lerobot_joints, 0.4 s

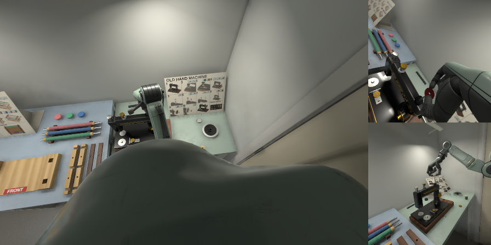R joints 5 10 122 12 -97 -13, 580 16 312, 0 2 -100, 97 23 0, 12, tips 23 34 129, 23 77 131, 8 54 76, -13 51 68. Torso joints 821. Base. Camera 90 -23 982, 43 -17 -88, -36 -93 0
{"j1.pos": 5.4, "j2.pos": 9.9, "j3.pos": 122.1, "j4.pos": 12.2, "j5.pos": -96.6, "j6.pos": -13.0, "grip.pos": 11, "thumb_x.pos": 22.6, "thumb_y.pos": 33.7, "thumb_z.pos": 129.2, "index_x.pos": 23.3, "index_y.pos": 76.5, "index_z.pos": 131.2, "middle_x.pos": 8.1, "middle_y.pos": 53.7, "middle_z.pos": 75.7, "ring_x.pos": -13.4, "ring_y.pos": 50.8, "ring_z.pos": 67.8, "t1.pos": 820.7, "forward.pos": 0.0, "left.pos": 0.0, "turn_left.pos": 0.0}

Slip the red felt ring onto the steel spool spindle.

{"j1.pos": 5.9, "j2.pos": 9.2, "j3.pos": 120.8, "j4.pos": 13.2, "j5.pos": -95.1, "j6.pos": -13.3, "grip.pos": 0, "thumb_x.pos": 22.8, "thumb_y.pos": 40.8, "thumb_z.pos": 125.9, "index_x.pos": 24.6, "index_y.pos": 67.7, "index_z.pos": 127.0, "middle_x.pos": 8.0, "middle_y.pos": 53.8, "middle_z.pos": 75.6, "ring_x.pos": -13.4, "ring_y.pos": 50.9, "ring_z.pos": 67.7, "t1.pos": 820.7, "forward.pos": 0.1, "left.pos": 0.0, "turn_left.pos": 0.0}
